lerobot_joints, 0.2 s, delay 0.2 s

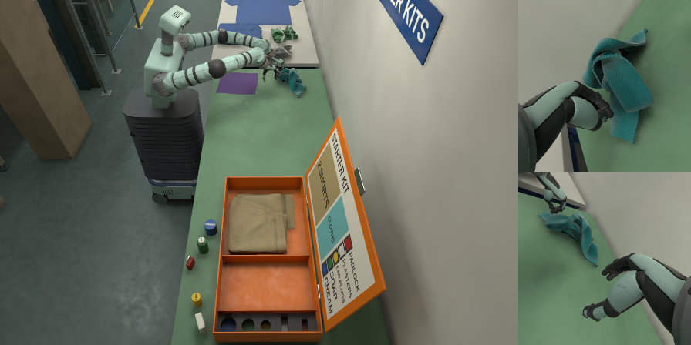R joints 124 39 -102 73 -97 54 -156, 659 1 183, 0 0 -100, 90 43 0, 60, tips 13 3 104, 18 75 105, 4 75 105. L joints 81 58 -65 58 98 -47 14, 737 317 44, 10 -3 -99, -96 27 -11, 0, tips 12 -48 96, 18 -39 99, 4 -40 95. Torso joints 161. Base. Camera 583 -1696 1238, 1 67 -74, 100 0 0
{"right_j1.pos": 124.2, "right_j2.pos": 38.7, "right_j3.pos": -102.2, "right_j4.pos": 73.3, "right_j5.pos": -97.2, "right_j6.pos": 54.4, "right_j7.pos": -155.5, "right_grip.pos": 74, "right_thumb_x.pos": 12.8, "right_thumb_y.pos": 3.0, "right_thumb_z.pos": 104.3, "right_index_x.pos": 17.8, "right_index_y.pos": 75.3, "right_index_z.pos": 105.1, "right_middle_x.pos": 3.5, "right_middle_y.pos": 75.3, "right_middle_z.pos": 104.8, "left_j1.pos": 80.5, "left_j2.pos": 58.3, "left_j3.pos": -65.4, "left_j4.pos": 58.4, "left_j5.pos": 98.1, "left_j6.pos": -47.4, "left_j7.pos": 13.7, "left_grip.pos": 0, "left_thumb_x.pos": 11.6, "left_thumb_y.pos": -48.2, "left_thumb_z.pos": 96.2, "left_index_x.pos": 17.6, "left_index_y.pos": -39.3, "left_index_z.pos": 99.3, "left_middle_x.pos": 3.9, "left_middle_y.pos": -39.7, "left_middle_z.pos": 95.1, "t1.pos": 160.7, "forward.pos": 0.0, "left.pos": 0.0, "turn_left.pos": 0.0}

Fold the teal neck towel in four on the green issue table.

{"right_j1.pos": 124.2, "right_j2.pos": 38.7, "right_j3.pos": -102.2, "right_j4.pos": 73.2, "right_j5.pos": -97.2, "right_j6.pos": 54.3, "right_j7.pos": -155.5, "right_grip.pos": 74, "right_thumb_x.pos": 13.0, "right_thumb_y.pos": 2.9, "right_thumb_z.pos": 103.8, "right_index_x.pos": 17.8, "right_index_y.pos": 75.4, "right_index_z.pos": 105.1, "right_middle_x.pos": 3.6, "right_middle_y.pos": 75.5, "right_middle_z.pos": 104.9, "left_j1.pos": 77.5, "left_j2.pos": 64.9, "left_j3.pos": -65.6, "left_j4.pos": 69.8, "left_j5.pos": 88.7, "left_j6.pos": -39.3, "left_j7.pos": 22.4, "left_grip.pos": 58, "left_thumb_x.pos": 10.7, "left_thumb_y.pos": -7.6, "left_thumb_z.pos": 103.1, "left_index_x.pos": 20.6, "left_index_y.pos": -68.4, "left_index_z.pos": 106.3, "left_middle_x.pos": 1.9, "left_middle_y.pos": -66.1, "left_middle_z.pos": 105.0, "t1.pos": 160.7, "forward.pos": -0.1, "left.pos": 0.0, "turn_left.pos": 0.0}
